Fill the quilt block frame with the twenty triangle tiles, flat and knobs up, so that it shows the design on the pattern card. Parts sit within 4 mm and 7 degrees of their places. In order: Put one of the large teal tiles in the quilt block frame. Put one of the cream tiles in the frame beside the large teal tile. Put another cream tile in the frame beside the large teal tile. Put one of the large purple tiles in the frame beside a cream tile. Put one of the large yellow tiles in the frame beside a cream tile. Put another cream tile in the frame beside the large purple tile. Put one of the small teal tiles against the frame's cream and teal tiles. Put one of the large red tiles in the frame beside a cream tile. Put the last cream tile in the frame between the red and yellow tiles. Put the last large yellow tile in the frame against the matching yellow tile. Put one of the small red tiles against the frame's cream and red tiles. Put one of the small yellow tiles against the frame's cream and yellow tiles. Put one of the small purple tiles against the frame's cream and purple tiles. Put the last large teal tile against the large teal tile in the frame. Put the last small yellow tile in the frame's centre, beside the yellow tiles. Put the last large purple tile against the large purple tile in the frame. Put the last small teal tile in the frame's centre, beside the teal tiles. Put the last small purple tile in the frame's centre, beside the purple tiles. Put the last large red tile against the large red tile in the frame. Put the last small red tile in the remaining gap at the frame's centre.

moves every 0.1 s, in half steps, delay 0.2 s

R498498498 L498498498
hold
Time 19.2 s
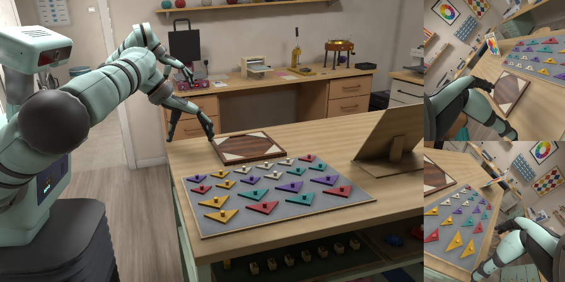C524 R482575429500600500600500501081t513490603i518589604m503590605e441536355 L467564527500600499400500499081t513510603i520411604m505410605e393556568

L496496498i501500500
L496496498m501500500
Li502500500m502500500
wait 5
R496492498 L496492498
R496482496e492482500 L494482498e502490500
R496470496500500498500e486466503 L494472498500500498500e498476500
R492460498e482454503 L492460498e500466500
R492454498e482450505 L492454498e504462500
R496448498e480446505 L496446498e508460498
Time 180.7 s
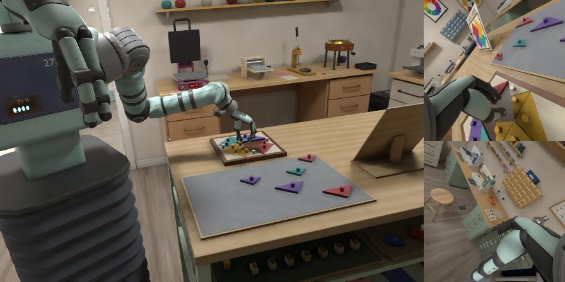C524 R465523328499600500563500422081t513490603i518589604m503590605e377477331 L527618518499600500400499494020t513477604i520445605m505445605e432585515

L541496395498432499500e572548417
L539496395500432500500e580540411
L539496395500432500500e588534398
L539498395500434500500e590522389
L541498395500434500500e587512365
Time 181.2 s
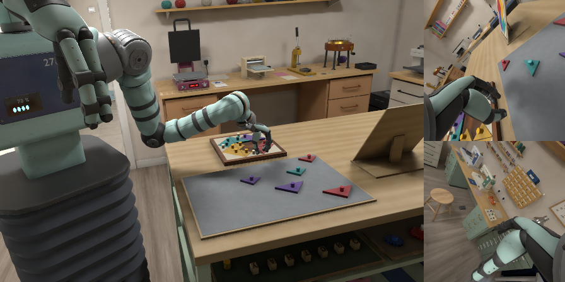C524 R465523328499600500563501422081t513490603i518589604m503590605e377477331 L537618492500600499420500440021t513478604i520444605m505444605e447597496

L541496395502432501500e582496345
L536498396502434501500e576478345
L532502405500444500500e562464370
L527506422499454502500e552460400
L518508445500466500500
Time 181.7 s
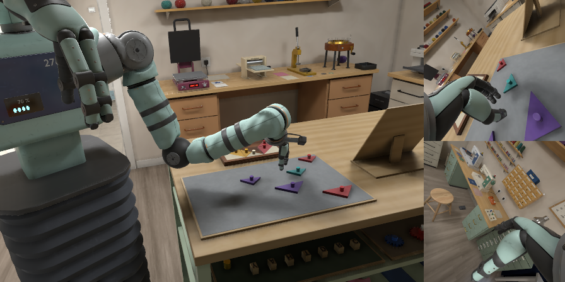C524 R465523328499600500563501422081t513490603i518589604m503590605e377477331 L549618463501600500470500404021t513478604i520444605m505444605e469598459

L509510467500480500500
L503504484500492500500
hold
hold
hold
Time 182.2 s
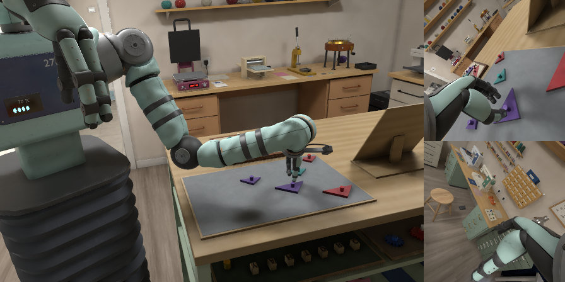C524 R465523328499600500563501422081t513490603i518589604m503590605e377477331 L553620452500600500492500400021t513478604i520444605m505444605e478590442

hold
L498498501
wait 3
L496506501
L496516501
L496522501
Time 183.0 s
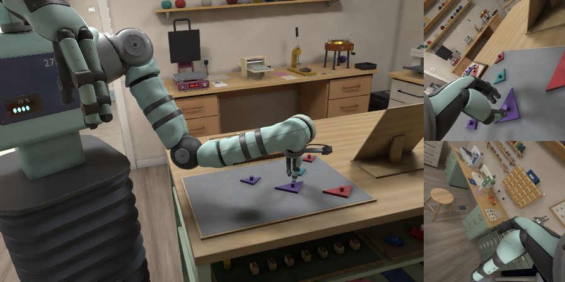C524 R465523328499600500563501422081t513490603i518589604m503590605e377477331 L553620453500600500492500400021t513478604i520444605m505444605e478591442

L498522501t500498500i500502500m500501500
L498516499t500496499m500502499
L498508499t500498500i500502500m500502500
Lt500496500i500505500m500505500
L498498501i500505500
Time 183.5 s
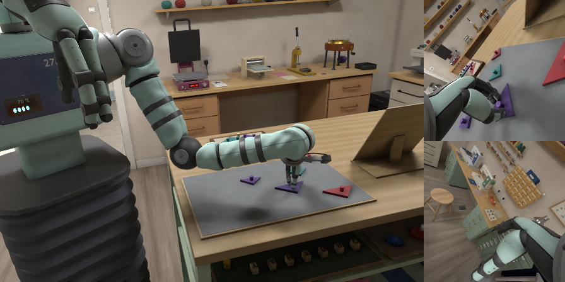C524 R465523328499600500563501422081t513490603i518589604m503590605e377477331 L552626453500600500492500400018t513476604i520445605m505445605e477591444

Lt500497500i500506500m500505500
Lt500497500i500506500m500505500
Lt500497500i500506500m500505500
Lt499501500i500507499m500505500
Li499502499m500505500
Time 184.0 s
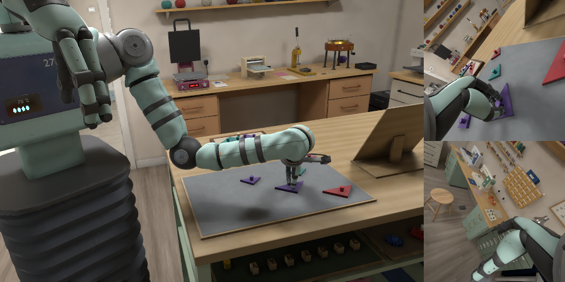C524 R465523328499600500563501422081t513490603i518589604m503590605e377477331 L552627453500600500492500400007t513472604i520452606m505452605e477592444

Lt500495499i499503499m500501499
Lt501492498
hold
Lt501494499
L498496501t501495499i499503499m500501499
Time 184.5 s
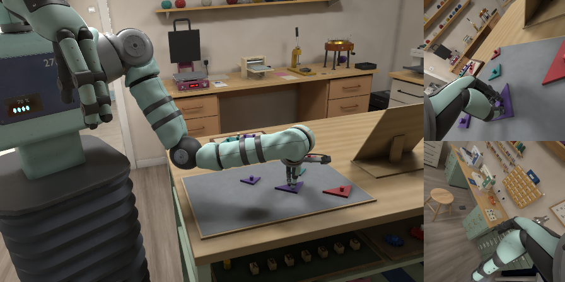C524 R465523328499600500563501422081t513490603i518589604m503590605e377477331 L552627453500600500492500400004t513472604i520455606m505455605e477592444

L498486501
L497472503t501496499
L497462512500508500500
L492458527500520500500
L489466545500534500500e481524559
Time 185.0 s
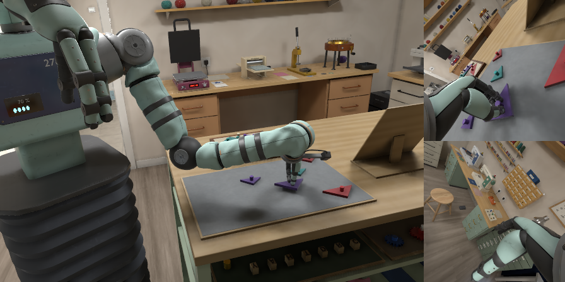C524 R465523328499600500563501422081t513490603i518589604m503590605e377477331 L552623453500600500491500400004t513471604i520454606m505455604e477591443

L486478563500548500500t501495499i499504499m500501500
L484490577500560500500
L483496587500566500500t501494498i499505498
L485496589500568500500e453504655
L483496587500570500500e452482665
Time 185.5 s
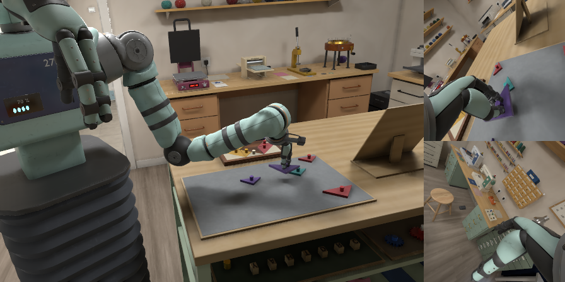C524 R465523328499600500563501422081t513490603i518589604m503590605e377477331 L549618471500600500445500416004t513471604i520455606m505455605e467599470

L481496588500570500500
L483496589500570500500
L483496587498570501500
L483496589498570501500
L482496591498570499500
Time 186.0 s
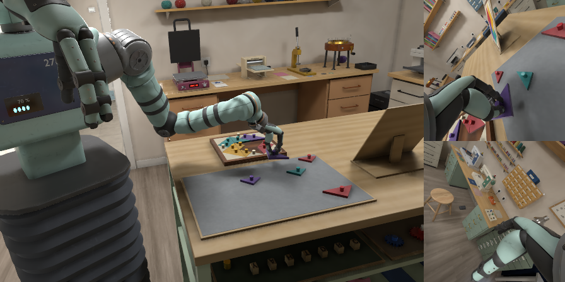C524 R465523328499600500563501422081t513490603i518589604m503590605e377477331 L545618493500600501407500462004t513471604i521455606m505455605e456591505

L482496591498570499500
L482496591498568499500e485418566
L484496593498568499500e500436544
L485496594498568499500e516458523
L487494590500566500500e533478509
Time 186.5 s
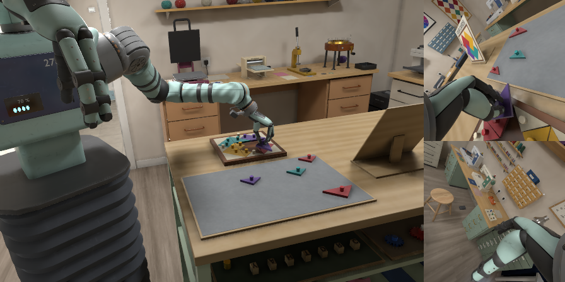C524 R465523328499600500563501422081t513490603i518589604m503590605e377477331 L540618517499600501404499528004t513471604i521455606m505455605e447568532

L488498578500560500500
L489504561498552499500
L492506543500536500500
L495508526502522499500
L497502512502510501500
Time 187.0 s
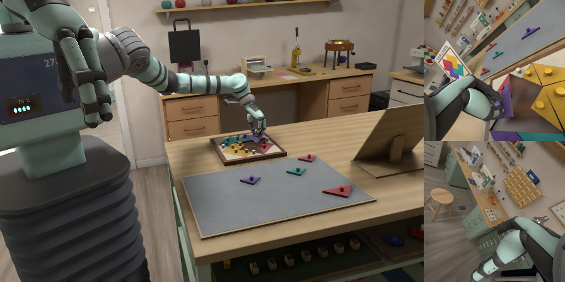C524 R465523328499600500563500422081t513490603i518589604m503590605e377477331 L537619539500600499434500576004t513471604i521455606m505455605e458561534

L495498503500504500500t502495499
L496496499500500500500
hold
hold
hold
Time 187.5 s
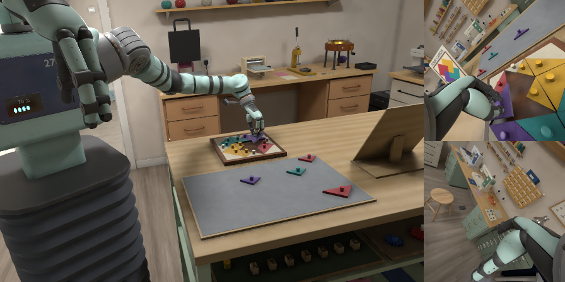C524 R465523328499600500563501422081t513490603i518589604m503590605e377477330 L537620541500600500438500579004t513471604i521455606m505455605e459561533

hold
L499496498
L499496498
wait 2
L501506498500496500500
L501516498500492500500
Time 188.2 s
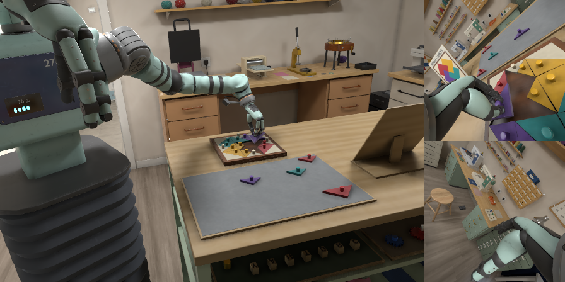C524 R465523328499600500563501422081t513490603i518589604m503590605e377477331 L537620541500600500438500579004t513471604i521455606m505455605e459561533

L499518498
L498516499
L499512502
L501508502
L505504504
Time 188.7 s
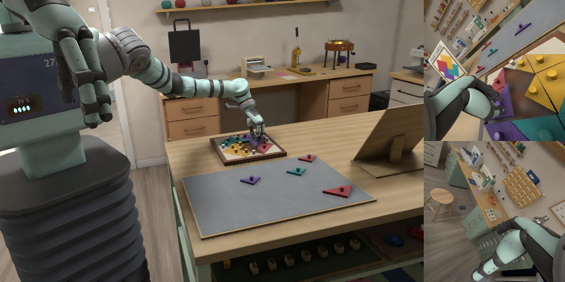C524 R465523328499600500563501422081t513490603i518589604m503590605e377477331 L538625540500600500435500576004t513471604i521455606m505455605e461564532

L509500505
L509498505
L505498504
hold
L498498499t502495499i499503499
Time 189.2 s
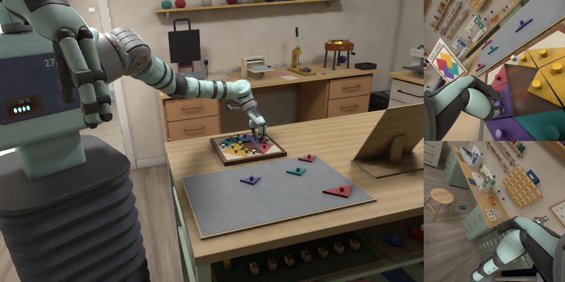C524 R465523328499600500563501422081t513490603i518589604m503590605e377477331 L540626542500600500435500576004t513471604i521455606m505455605e464564530

Lt500498500i500501500m500501500
Lt500501500i500499500m500499500
Lt500501500i500498500m500498500
Lt500502500i500498500m500497500
Lt500502500i500497500m500497500
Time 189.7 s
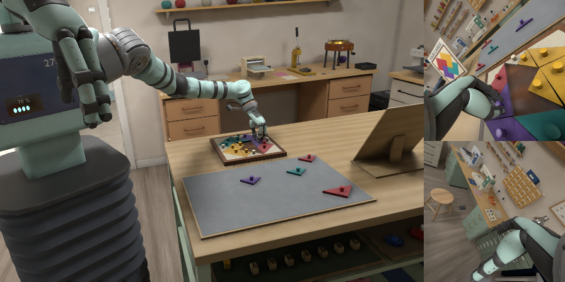C524 R465523328499600500563501422081t513490603i518589604m503590605e377477331 L540626542500600500435500576006t513473605i521454606m505455605e465564530

Lt500505500i500493500m500494500
Li500491499m500494500
Li500492499
Li499496500
L498496499i499500500
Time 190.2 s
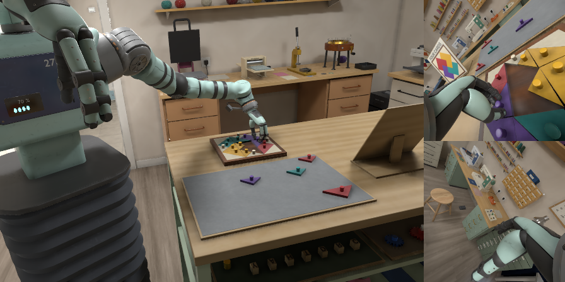C524 R465523328499600500563501422081t513490603i518589604m503590605e377477331 L540626542500600500435500576017t513477605i521446605m505448605e465564530

L498488499i500502500
L498478499i500502500
L496470499t500498499
L497466497
L502468486t500498500
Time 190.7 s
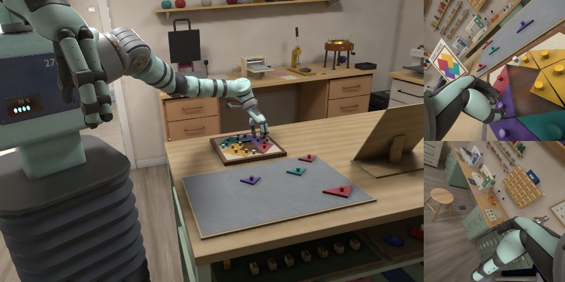C524 R465523328499600500563501422081t513490603i518589604m503590605e377477331 L540623542500600500435500576019t513477605i520446605m505446605e463562532

L509474469500502500500
L515482448500506500500
L522488431500510500500t500502500i500498500m500497500
L526494416498512499500
L530496404498512499500
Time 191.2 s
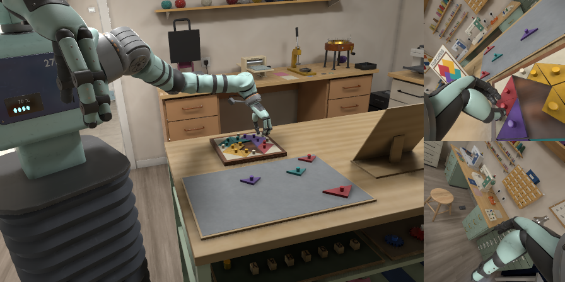C524 R465523328499600500563500422081t513490603i518589604m503590605e377477331 L543618533500600500438499578017t513476604i520446605m505446605e462561533

L533496401501512498500
L530496403501512498500
L530496403498514499500
L530496403498514499500
L530496403498512499500
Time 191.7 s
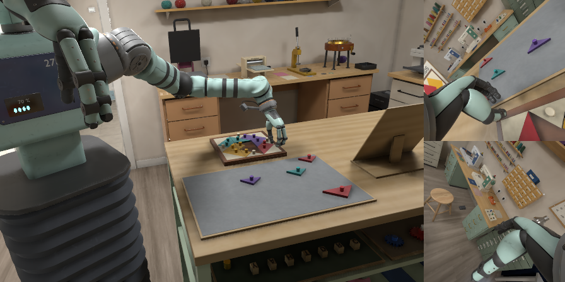C524 R465523328499600500563501422081t513490603i518589604m503590605e377477331 L553618504500600501449500586021t513478604i520444605m505444605e471564527

L530496404498512499500
L526500416500510500500
L522504429500508500500
L514506450498506499500
L506508471498504499500
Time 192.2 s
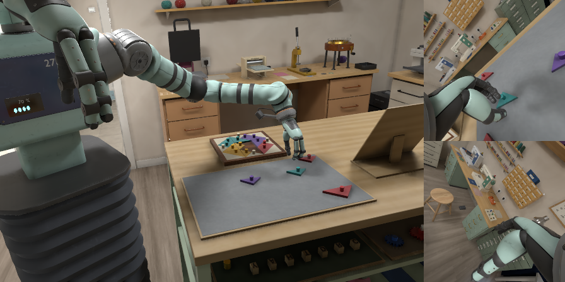C524 R465523328499600500563501422081t513490603i518589604m503590605e377477331 L561618482500600501457499590021t513478604i520444605m505444605e481566520

L501504488
hold
hold
hold
hold
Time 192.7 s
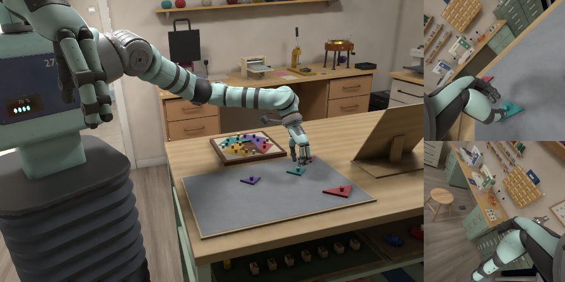C524 R465523328499600500563501422081t513490603i518589604m503590605e377477331 L562620476500600500459500591021t513478604i520444605m505443605e485568515

hold
hold
L496496501
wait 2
L499506502
L500516500
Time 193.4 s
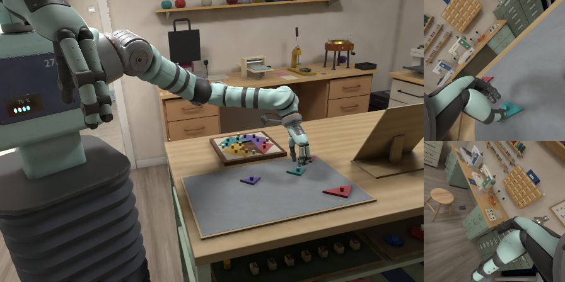C524 R465523328499600500563501422081t513490603i518589604m503590605e377477331 L562620476500600500459500591021t513478604i520444605m505443605e485568515

L500520500
L498520499t500498500i500502500m500502500
L498516501t500496500i500501500m500501500
L498508501t500498500m500502500
L498502501t500497499i500501500
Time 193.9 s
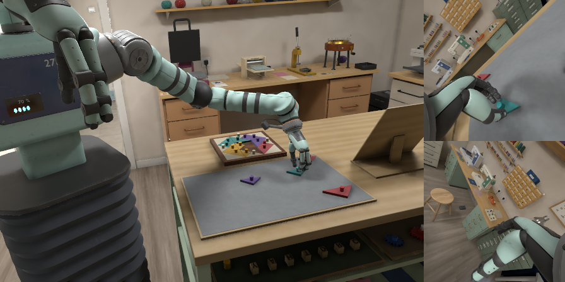C524 R465523328499600500563501422081t513490603i518589604m503590605e377477331 L563626476499600500459500591019t513476604i520445605m505445605e486570513

Lt500501500
L496496499
Lt500499500i500502500m500502500
Lt500496500i500504500m500504500
Li500504500m500505500
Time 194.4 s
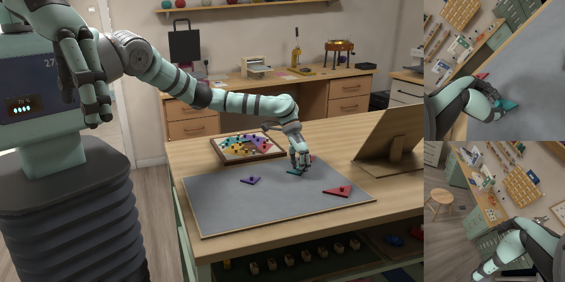C524 R465523328499600500563501422081t513490603i518589604m503590605e377477331 L563627476500600500459500591016t513475604i520446605m505446605e486571512

Lt500496500i500504500m500505500
Lt500497500i500504500m500505500
Lt500497500i500504500m500505500
Lt500501500i500505500m501500500
Lt500498499i500501499m500501499
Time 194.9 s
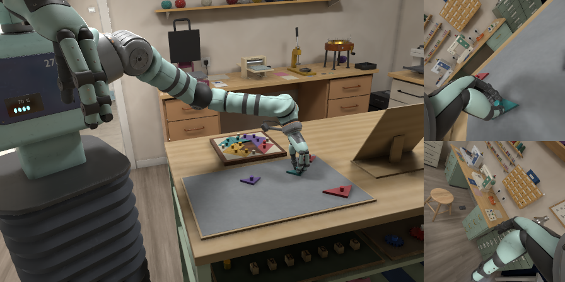C524 R465523328499600500563501422081t513490603i518589604m503590605e377477331 L563627476500600500459500591006t513471604i520452605m505452605e485571512

Lt500494498i499501499m500502499
Li499500499
Lt500496499
hold
L498494501
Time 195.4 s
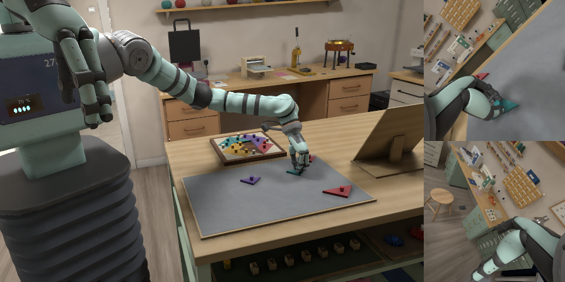C524 R465523328499600500563501422081t513490603i518589604m503590605e377477331 L563627476500600500459500591005t513470604i520452605m506453605e486571512

L498484501
L496472501
L490462514
L481458530
L468466547t500496499i500502500
L458478565500498500500
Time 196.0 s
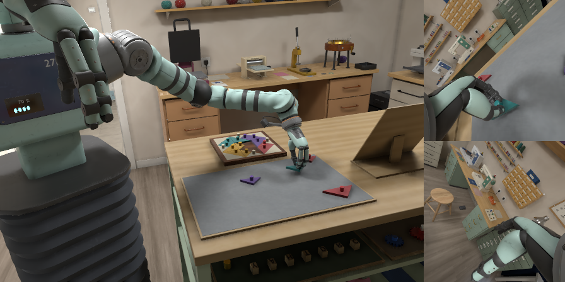C524 R465523328499600500563501422081t513490603i518589604m503590605e377477331 L562621478500600500459500591005t513470604i520452605m506453605e483567517

L449490581500496500500t500495499
L444496592
L443496596500498500500m499503499
L443496596500496500500
L441498595
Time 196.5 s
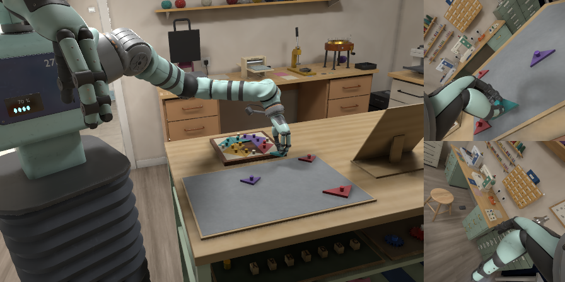C524 R465523328499600500563501422081t513490603i518589604m503590605e377477331 L551617497500600500458500591005t513470604i520452606m506453605e472564527

L442498594499498502500
L442498594499496502500
L444498594502496501500
L451502584t500496499i499503499
L457506569502498501500
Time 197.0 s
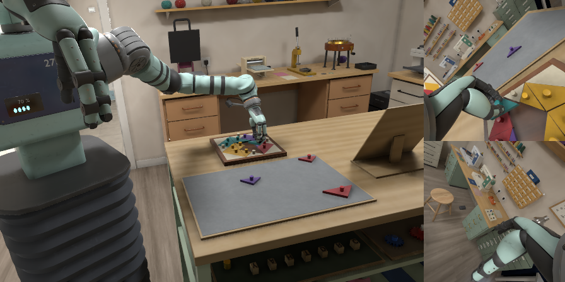C524 R465523328499600500563501422081t513490603i518589604m503590605e377477331 L534617526500600499454501589004t513470604i520452606m505454605e455560535

L470508547
L482508528
L490504512
hold
hold
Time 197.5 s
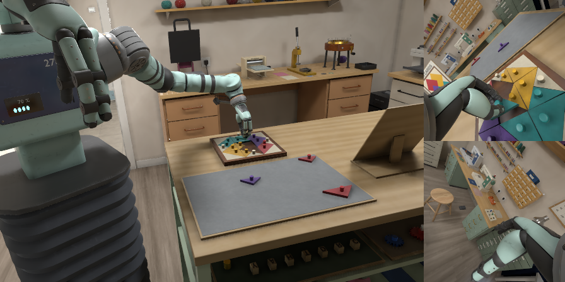C524 R465523328499600500563500422081t513490603i518589604m503590605e377477331 L526620540500600500453500588004t513470604i520452606m505454605e452560536

hold
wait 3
L501496498
hold
L498498499
hold
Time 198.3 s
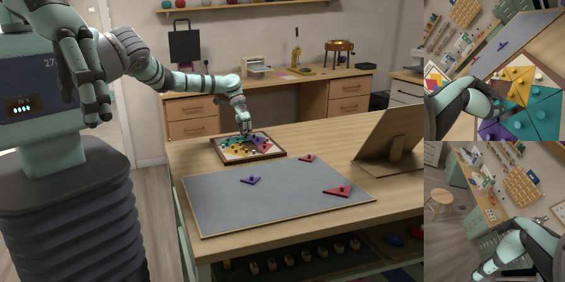C524 R465523328499600500563500422081t513490603i518589604m503590605e377477331 L526620540500600500453500588004t513470604i520452606m505454605e452559536

L498498499
L498506499500504500500
L498516499500506500500
L498518499500504500500
L498516499500502500500
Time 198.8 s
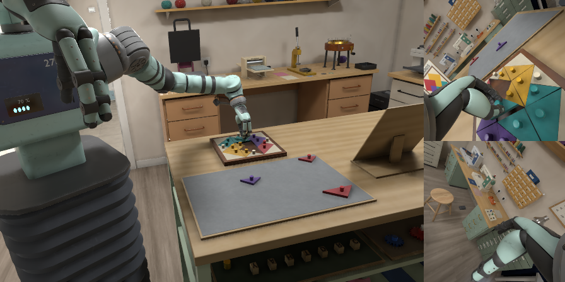C524 R465523328499600500563500422081t513490603i518589604m503590605e377477331 L525621540500600500455500589004t513470604i520452606m505454605e452560536

L498512499
L498510499
L498506499
L498502499
Lm501501499
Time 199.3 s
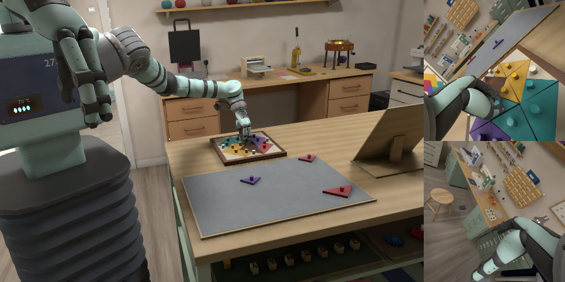C524 R465523328499600500563501422081t513490603i518589604m503590605e377477331 L525626540500600500456500590004t513470604i520452606m505454605e455563534

hold
hold
L496498501
L496498501500498500500t499497499
Lt500499500i500501500m500501500
Lt500501500i500499500m500499500
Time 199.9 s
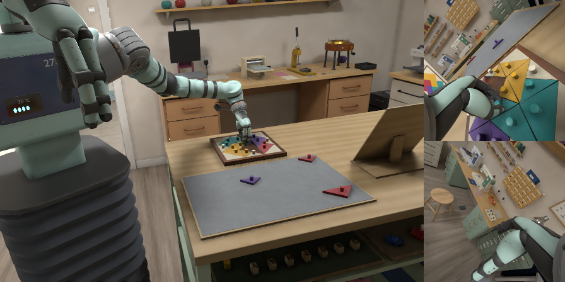C524 R465523328499600500563501422081t513490603i518589604m503590605e377477331 L525626541500600500456500590004t513470604i520452605m506454605e455563534

Lt500501500i500498500
Lt500502500i500497500m500498500
Lt500503500i500497500m500497500
Lt500505500i500495500m500495500
Lt500506500i500495500m500495500
Lt500504500i500495500m500497500
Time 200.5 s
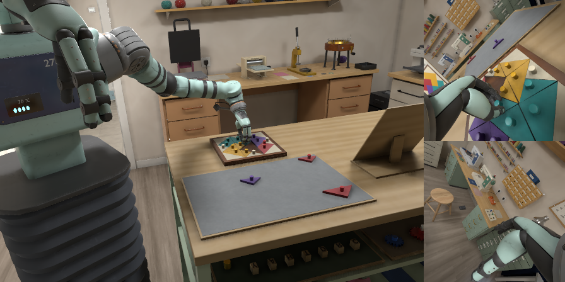C524 R465523328499600500563501422081t513490603i518589604m503590605e377477331 L525626541500600500455500589009t513472604i520450605m506451605e454563534

Lm500499500
L498496499
L498490499m500501500
L498480499t500499500m500499500
L498470499i500501500
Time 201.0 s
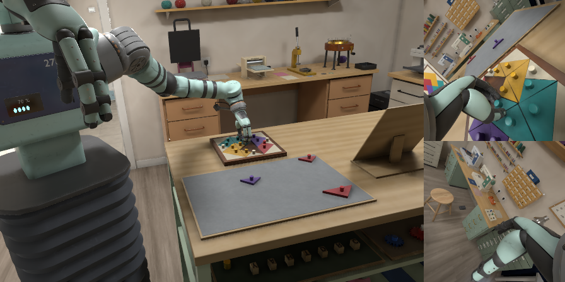C524 R465523328499600500563501422081t513490603i518589604m503590605e377477331 L525626541500600500455500589018t513477604i520445605m506447605e454563534

L497464495
L497466482500494500500
L497474466500486500500i500501500
L497484445500476500500
L495490424498468499500t500502500i500498500m500498500
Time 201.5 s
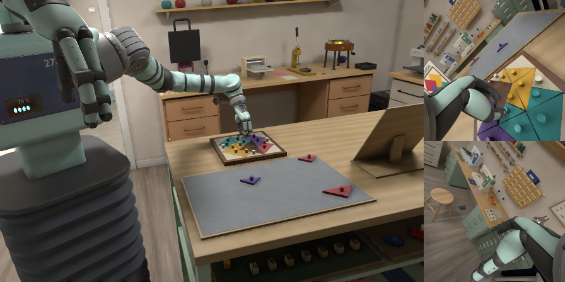C524 R465523328499600500563501422081t513490603i518589604m503590605e377477331 L525618537500600501451499587017t513476604i520446605m506446605e449559537

L496494405498462499500e448518491
L496496393498456499500m500498500e455520489
L495496386499454498500e464520488
L495498386499454498500e476528481
L495498386498454499500e488546469
